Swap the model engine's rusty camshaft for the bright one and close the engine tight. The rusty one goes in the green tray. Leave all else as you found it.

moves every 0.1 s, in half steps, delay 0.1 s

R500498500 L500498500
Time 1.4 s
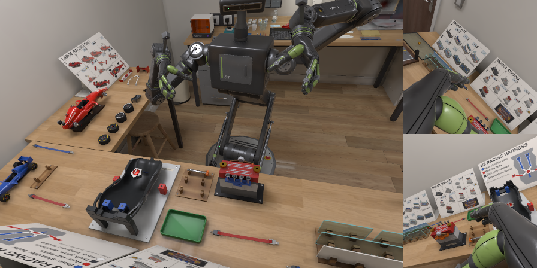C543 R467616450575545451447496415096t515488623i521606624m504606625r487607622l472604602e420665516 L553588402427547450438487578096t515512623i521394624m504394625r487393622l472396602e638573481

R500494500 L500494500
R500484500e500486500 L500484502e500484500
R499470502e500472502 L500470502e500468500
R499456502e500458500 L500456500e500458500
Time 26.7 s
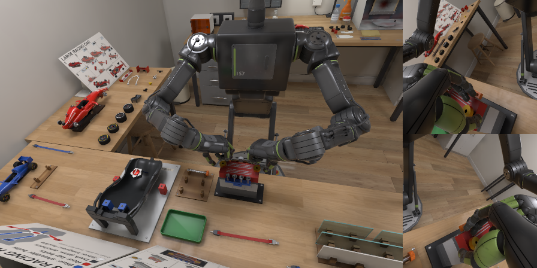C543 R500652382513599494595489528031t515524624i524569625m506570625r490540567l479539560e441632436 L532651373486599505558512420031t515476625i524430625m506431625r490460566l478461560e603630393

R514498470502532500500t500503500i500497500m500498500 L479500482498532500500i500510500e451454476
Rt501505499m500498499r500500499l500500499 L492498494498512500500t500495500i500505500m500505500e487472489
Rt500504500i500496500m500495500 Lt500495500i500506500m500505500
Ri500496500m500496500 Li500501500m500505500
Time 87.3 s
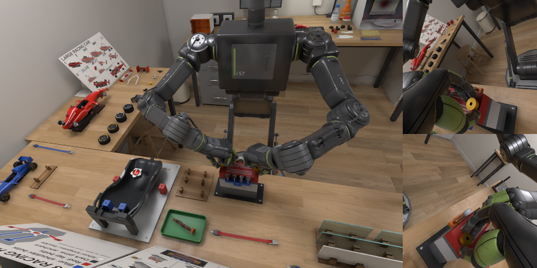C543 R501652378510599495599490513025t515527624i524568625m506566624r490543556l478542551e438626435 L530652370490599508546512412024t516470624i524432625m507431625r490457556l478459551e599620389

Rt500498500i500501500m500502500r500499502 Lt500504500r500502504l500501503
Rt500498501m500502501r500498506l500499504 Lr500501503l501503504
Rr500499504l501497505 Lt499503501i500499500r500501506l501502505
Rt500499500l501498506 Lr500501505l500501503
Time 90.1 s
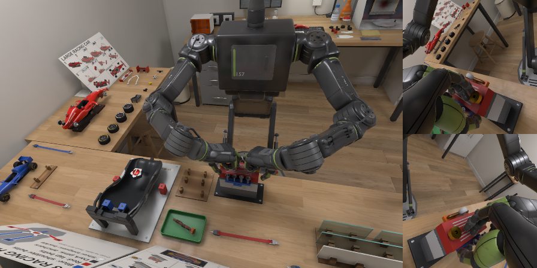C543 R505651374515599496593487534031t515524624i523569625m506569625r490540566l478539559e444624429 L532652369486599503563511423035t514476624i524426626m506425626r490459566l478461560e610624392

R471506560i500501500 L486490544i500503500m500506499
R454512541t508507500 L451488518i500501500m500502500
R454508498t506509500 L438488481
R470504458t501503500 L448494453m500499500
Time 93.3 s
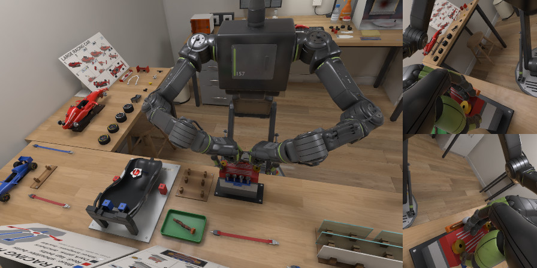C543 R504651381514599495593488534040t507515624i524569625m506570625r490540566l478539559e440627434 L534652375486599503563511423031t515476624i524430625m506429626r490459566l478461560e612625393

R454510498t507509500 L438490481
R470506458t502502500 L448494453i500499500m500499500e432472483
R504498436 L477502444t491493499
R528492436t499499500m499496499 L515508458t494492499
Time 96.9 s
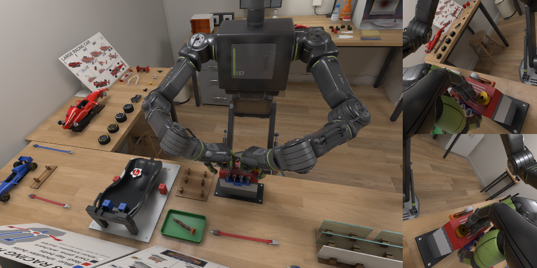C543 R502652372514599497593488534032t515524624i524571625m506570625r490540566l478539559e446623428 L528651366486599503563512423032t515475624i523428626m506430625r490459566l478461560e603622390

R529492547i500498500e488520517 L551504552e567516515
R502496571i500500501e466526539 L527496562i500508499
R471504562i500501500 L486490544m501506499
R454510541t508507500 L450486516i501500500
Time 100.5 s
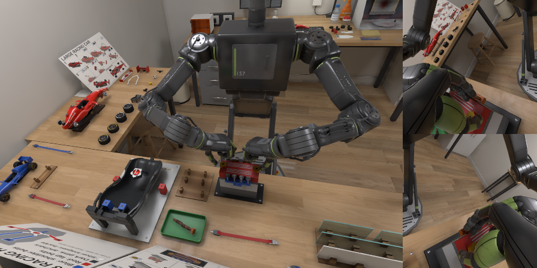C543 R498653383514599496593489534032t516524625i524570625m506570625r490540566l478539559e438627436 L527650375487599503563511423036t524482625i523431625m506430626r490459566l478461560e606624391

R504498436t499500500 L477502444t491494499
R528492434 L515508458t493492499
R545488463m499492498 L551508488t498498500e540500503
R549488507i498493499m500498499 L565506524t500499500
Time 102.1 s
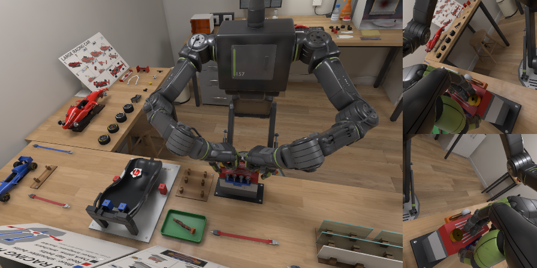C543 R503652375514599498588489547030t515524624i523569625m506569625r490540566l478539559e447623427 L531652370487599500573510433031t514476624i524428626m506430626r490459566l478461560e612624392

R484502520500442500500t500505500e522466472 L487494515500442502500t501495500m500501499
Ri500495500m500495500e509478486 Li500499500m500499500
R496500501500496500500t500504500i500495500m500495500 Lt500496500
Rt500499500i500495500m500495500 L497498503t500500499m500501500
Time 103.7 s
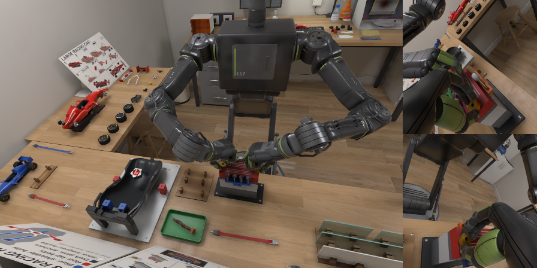C543 R502652378514599501573489568015t514531624i525562625m506559625r491540558l479541553e449617423 L530652371486599497588511454015t515467624i523436624m506438624r490459557l478460552e618626395

R497498505500530500500l500501498 L495500505500530500500r500499499l500499499
R497498505500556500500r499501499 L495498503500556500500
R497498505500568498500t505520494r499501499 L493498504500570500500
R499498506500572498500t506522493i497488496m499490496 L495500505500572498500
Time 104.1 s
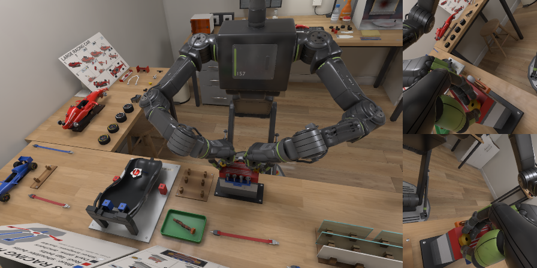C543 R501652378513599497591489539014t512531623i525561625m506560625r490541557l478542551e440620431 L530652371486599502567511427015t518467624i523436624m505439623r490458556l478459551e609624392

R501498506500572498500t508524491i496486495m499488495r500501499 L495498505500572498500
R501498504500566498500t509525490m500488494r500501499 L497498505501568498500t497475490i499509497m501506498r499499499e420462484
R501498504500540498500i496485494r500502499 L497498507502544500500
R501496506500514500500t511525490m500490495 L500498508500518500500t494475490
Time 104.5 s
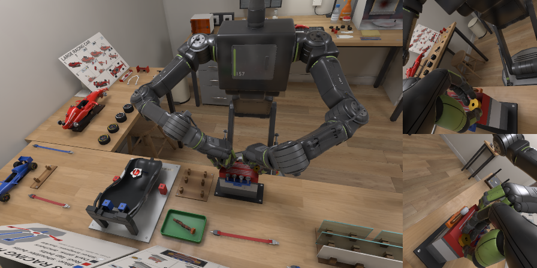C543 R501653377512599491599488496012t510533623i524562625m507558624r490543556l478542551e431622440 L529652371488599508530511405015t520467624i523435624m506440623r490457556l478458551e595618389

hold
R502496508500500500500t513524490
hold
R501498504 L501496504500500500500t493476490
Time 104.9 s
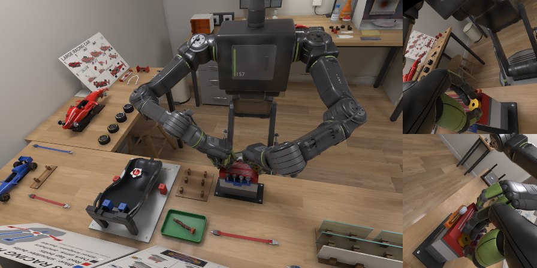C543 R501652377511599491599488494012t510533623i524561625m507558624r490543556l478542551e431622441 L529651371488599508529511405015t520467624i523435624m506440624r489457556l478458551e595617388

hold
Rt514525491i497484494
Lt492476490
R500498502500500500500 L501498504500500500500
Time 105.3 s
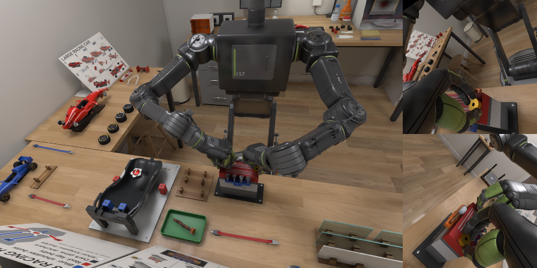C543 R501652377511599491599488494012t511533623i524562625m506557624r490543556l478542551e431622440 L529651370488599508529511405015t519467624i523435624m506439624r489457556l478458551e595617389

hold
Rt513525490i496482493m499493497
hold
R500498502500500500500 L500498502500500500500t492477490i500510497
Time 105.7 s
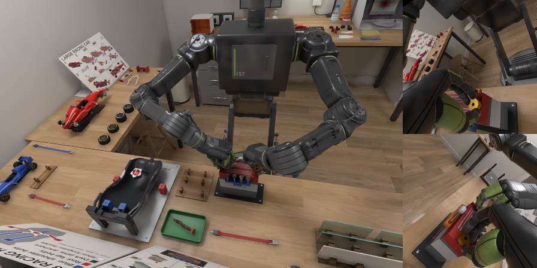C543 R501652377511599490599488494011t512533623i525562625m506556624r490543556l478542551e431622440 L529651370488599508530511405015t518467623i523435624m506438624r489457556l478458551e595618389

hold
Rt513525489m500495497 L501498504
Lt503480493i498513496m499510496
Lt511490497i498509497m499508497
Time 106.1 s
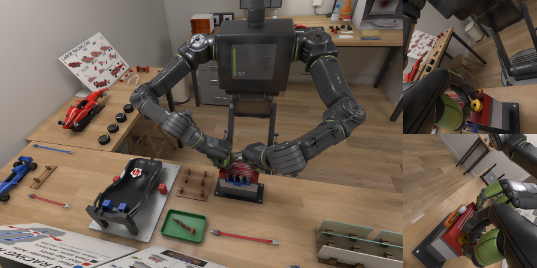C543 R501652377512599490599488494011t513534623i525563626m506555623r490543556l478542551e431622440 L529651371487599508530511405000t505452618i524438624m506442623r489457556l478458551e595618389

Ri496479492m500496498 Lt511495500i498506499m499505499
Rt512523490i496480492 Lt510499501i499504499m500503499r500500501l500500501
R503498505t506511497i498490497m500498499 L506502501500502498500t509502502i499502500m500501500
R504498509500498502500t500499500i499500500m500501500 L507504504499504496500t508514504i500496501m500493501r500501502l501502503
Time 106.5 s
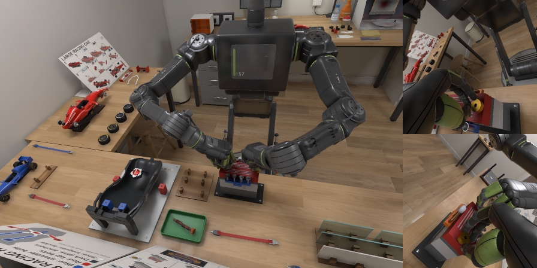C543 R501652377512599490599488494011t514534623i525564626m506556623r490543556l478542551e431622440 L528651371487599508529512405000t507453619i523438624m506442624r490457557l478458551e594617388

R505498511t500498500i500502500m500502500 Lt507525505i500489501m500485502r501503506l501501504e500492498
Rt501496500i500504500m500504500 Lt506527505i501488501m500484501r500501506l501502507
Rt502489500i500511499m500514500r500498502l500499502 Lt509529505r500501504
R506498507t502485500i499512499m501520501r500499503l501498503 Lt508522502r500500502
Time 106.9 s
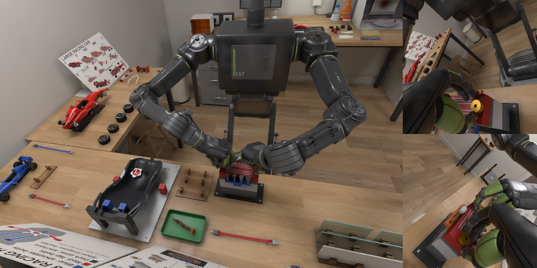C543 R501652378511599491599488495023t514528623i525569626m505562624r490543556l478541552e431622440 L529652371489599508528511405038t513479624i524426625m506426625r490459563l479461558e595616388

Rt501490501i499507500r500498506l501498505 Lt503506500r500500502
Ri499501500m501506501r500499504l500500504 Lt499497500r500500502l500500501
Rt500500501l500500502 Lr500500502
Rm500498501r500500502l500500502
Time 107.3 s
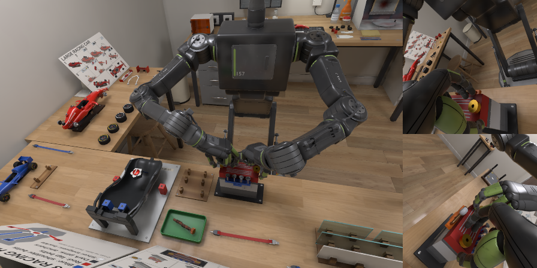C543 R501652378511599491599489495044t514518624i524576625m506577625r490541562l478540556e431622440 L529652371489599508528511405044t516484624i524425625m506425625r490459565l478461559e595617388

Rr500500502
Rr500500502l500500502 Lt500499500
R500488502r500500502 L501486504e499486496
R500474502t500499500i500501500m500501500r500500502 L501472504t500501500i500498500m500499500e501478496
R492464510499506494500t500490500i500510500m500510500l501500501 L509464504501490504500t500510500i500489500m500490500
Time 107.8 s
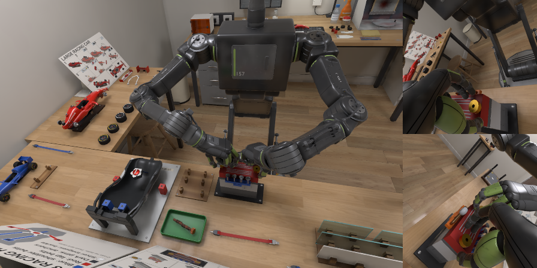C543 R501651378511599491599489495042t515518625i524575625m506575626r490541564l478540559e431621440 L529650371489599508528511405042t515482624i524425625m506425625r490459566l478461560e595614388

R481462523492514485500r500499501 L518468506504474509500
R468466538489524478500l501499501 L527476510505462513500
R460468550485530471500m500503500 L532480513506454515500
R457470553485532469500 L534484515508450517500
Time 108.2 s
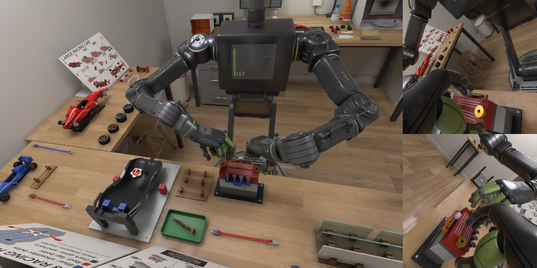C543 R496643383522596482595475483061t514509625i524585625m506585626r490540566l479539560e421621456 L533644372480598507547516413061t515491624i524415625m506415625r490459566l478461560e611617390

R456474551485532469500 L534486513508450519500
R464480541488526474500 L533488511506450519500e596520541
R478486528492516483500 L534486513506450519500
R489492513496508491500 L534486513508450519500
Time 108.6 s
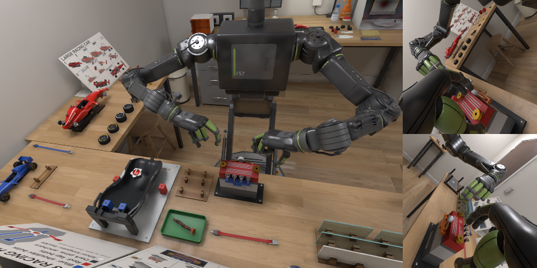C543 R488638393535587466583455468062t514508625i524585625m506586626r490540566l479539560e413618478 L539641375466594501573528438062t515492624i524415625m506415625r490459566l478461560e632622399

L534488513508450519500
L532488513508452517500
R502500501500500500500 L530486514506452517500
R501498504 L523488511506460515500
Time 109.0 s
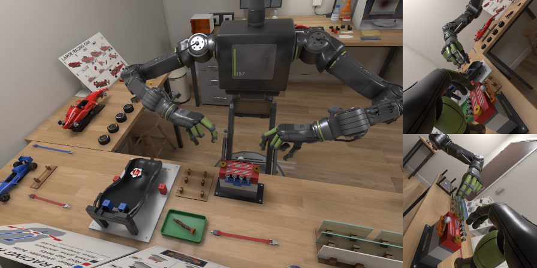C543 R487637393537586464581452467062t514508625i524585625m506586626r490540566l479539560e413618480 L546638377455589492586541470062t515492624i524415625m506415625r490459566l478461560e649623413

R501498504 L516492509504474509500
L509496504501486506500
hold
L500498502
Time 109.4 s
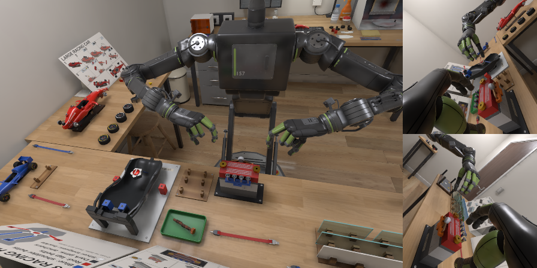C543 R487637394536586464581452467062t514508625i524585625m506586626r490540566l479539560e413618480 L549637378451586485587547487062t515492624i524415625m506415625r490459566l478461560e655621418

hold
hold
hold
hold
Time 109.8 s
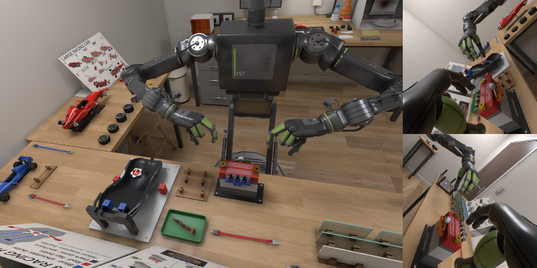C543 R487637393536586464581452467062t514508625i524585625m506586626r490540566l479539560e413618480 L549637378451586485587547487062t515492624i524415625m506415625r490459566l478461560e655621418

hold
hold
hold
hold
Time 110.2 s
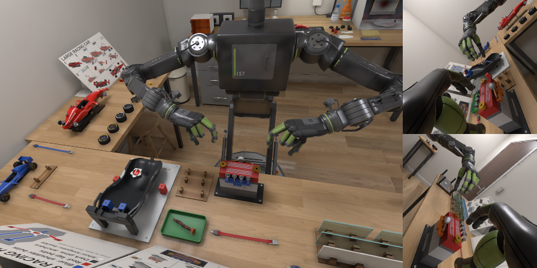C543 R487637393536586464581452467062t514508625i524585625m506586626r490540566l479539560e413618480 L549637378451586485587547487062t515492624i524415625m506415625r490459566l478461560e655621418

hold
hold
hold
hold
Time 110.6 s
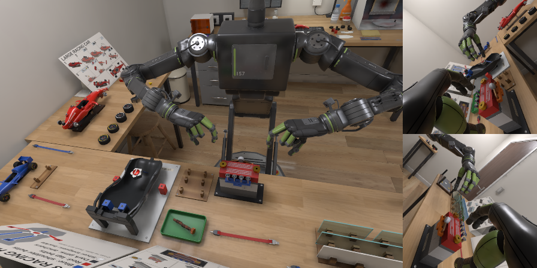C543 R487637393536586464581452467062t514508625i524585625m506586626r490540566l479539560e413618480 L549637378451586485587547487062t515492624i524415625m506415625r490459566l478461560e655621418

done
